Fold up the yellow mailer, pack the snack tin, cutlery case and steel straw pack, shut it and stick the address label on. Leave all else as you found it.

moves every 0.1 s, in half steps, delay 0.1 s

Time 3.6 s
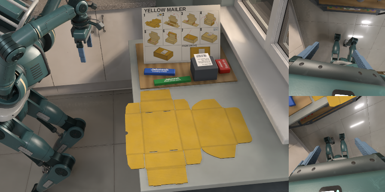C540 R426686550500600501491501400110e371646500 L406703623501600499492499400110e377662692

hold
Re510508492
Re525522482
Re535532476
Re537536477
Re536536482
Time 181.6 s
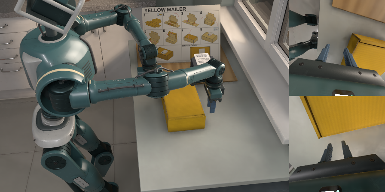C540 R556744517500600500490500599030e500671470 L494744549500600499599500510046e461678616

R476504490500508500500 L532504509500502500500
R481500482500522500500 L540500523500508500500
R483500469501538498500 L552500538501514498500
R483500462501550498500 L569500545501520498500
R479500457500560500500 L580500545500524500500
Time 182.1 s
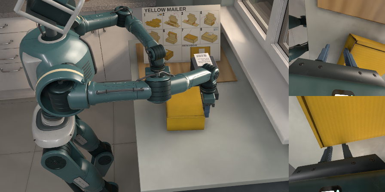C540 R550745512501600500510500600030e501667458 L505745555500600500600500503045e462677615

R474500457500562500500e499476451 L587500538500524500500
R469500458500562500500e496470451 L592500529500524500500
R466500464502562501500 L595500517501526498500
R463500469502562501500 L596500506499526497500
R458502473500562500500 L596502494501524498500
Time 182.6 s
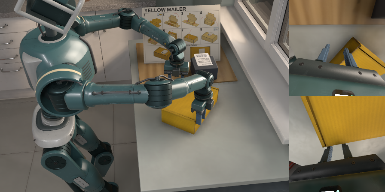C540 R544745502501600500557500582030e500661448 L526745563499600499598501483045e467677608

R461500479500556500500 L589500487501522498500
R468500488500546500500 L570500483501518498500
R478500494500530500500 L546500485501512498500
R488500497500514500500 L522502490
L506502497
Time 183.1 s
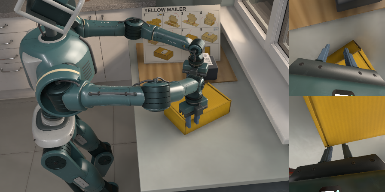C540 R535745497500600500587500549030e498657440 L546745560500600500594500465046e476678583

hold
hold
L500500500500500500500
R500498500 L499496502
R502476497 L496462514499498495500
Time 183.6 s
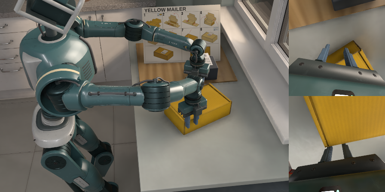C540 R534745497500600500588500548030e498657440 L547745560500600500594500465046e476678583

R504446493 L492422530498494487500
R512436500505502503500 L489422554495490476500
R520446509510502506500 L484454574494486466500
R528460519512500507500 L484482590494482459500
R540470535515498509500 L480494604493478454500
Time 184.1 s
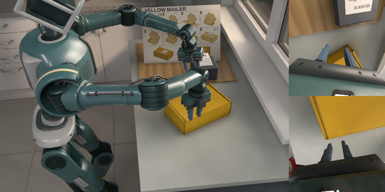C540 R538733497498600505588500548030e497653437 L544731573520598498594480473046e469671606

R548482545519498511500 L478502612491478448500
R554494550521500512500 L476508618492478447500
R549500547517500510500 L481512619492476447500
R528502528510500506500 L491518618491476448500
L504522607492478451500
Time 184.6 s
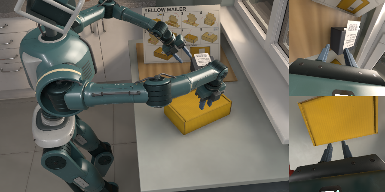C540 R550730509488597520587501549030e500660449 L539732604564577501577437495046e441675635

L524526573495484462500
L536528538496490475500
L529520515498494487500
R501500498 L512508507500498496500
hold
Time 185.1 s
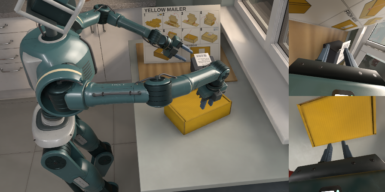C540 R550730509488597521587501548030e500661450 L545738618580559506559419506046e432684638

hold
L501500498
hold
L506498501
L526496506
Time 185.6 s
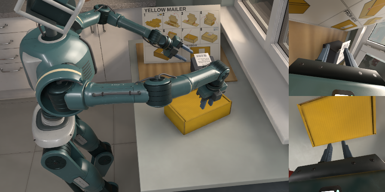C540 R550730509488597521587500548030e500661450 L545738618581559506559419505046e432684638

L543494509e537490485
L544496508
L538498506
L528500503
L522500502
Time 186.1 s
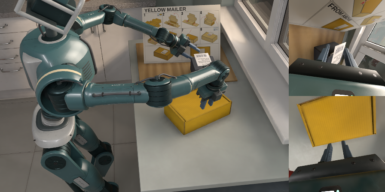C540 R550730509488597521587500548030e500661450 L555737620580559506559419505046e441683633

L518500501
L512500503
hold
hold
L500500500500500500460
L500500500500500500460
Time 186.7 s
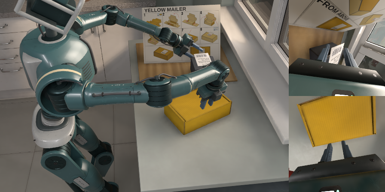C540 R550730509488597521587500548030e500661450 L558737620581559506559419505046e443683632

L500500500500500500460
L500500500500500500465
hold
hold
hold
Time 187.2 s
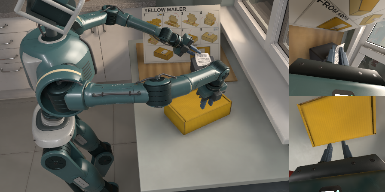C540 R550730509488597521587500548030e500661450 L558737620581559506559419506008e443683632

hold
hold
hold
hold
hold
hold
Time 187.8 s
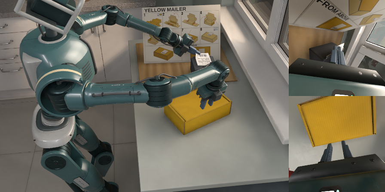C540 R550730509488597521587500548030e500661450 L558737620581559506559419506000e443683632

L498502499
hold
hold
hold
L500488496
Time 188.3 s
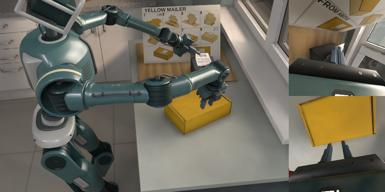C540 R550730509488597521587500548030e500661450 L558737620581559506559419506000e443683632

L501474491
L502462485
L502456480
L503446483
L501442482
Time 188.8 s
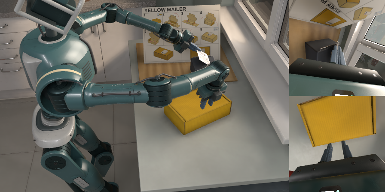C540 R550730509488597521587500548030e500661450 L558727616580559506559419506000e443679633

L501442482
L501448482
L503464488
L501482494
L499496497
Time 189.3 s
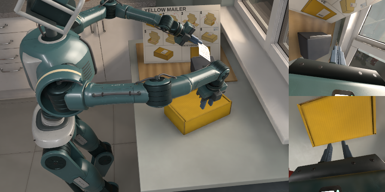C540 R550730509488597521587500548030e500661450 L558716613580559506559419506000e443675633

hold
hold
hold
L488500458501494498500
L475496416502488497500e516504489
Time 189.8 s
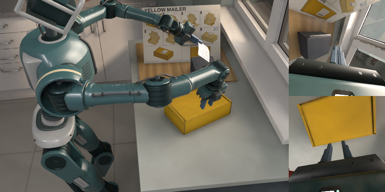C540 R550730509488597521587500548030e500661450 L558716612580559507559419506000e443675633

L468494393502484497500
L469492396500484496500
L469498396500484496500
L470496398502484497500
L469496396502484497500
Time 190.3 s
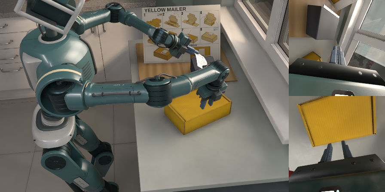C540 R550730509488597521587501548030e500661450 L550715585581556519554417513000e450678628

L468494397502484497500
L468496397500486496500
L468496397500486496500e558494422
L469500396501484498500e562468411
L470502398502484497500e561454397
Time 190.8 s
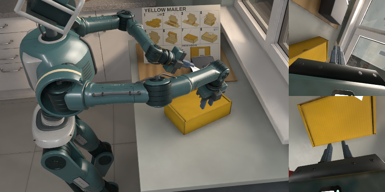C540 R550730509488597521587501548030e500661450 L540714554579553531549415520000e468678606

L469514400502484497500e552456393
L471524408501486498500e540464393
Re500494500 L479534434501488498500e528478410
L488538465501490498500e513490438
L495530488e506492466
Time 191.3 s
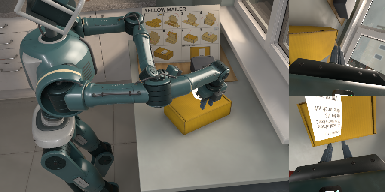C540 R550730509488597521587501548030e500661450 L534720535576550541544413524000e476671584

L499516495e502494489
Le500496500
hold
hold
hold
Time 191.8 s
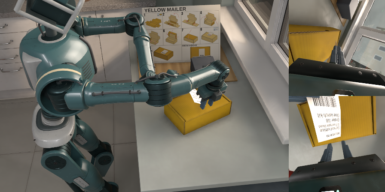C540 R550730509488597521587500548030e500660450 L534723533576550542544414525000e477670580

hold
L498528499e502492489
R498500503 L498552499e502504480
R490504517 L498548499e501514482
R481506533 L498532499
R476510541 L498524499
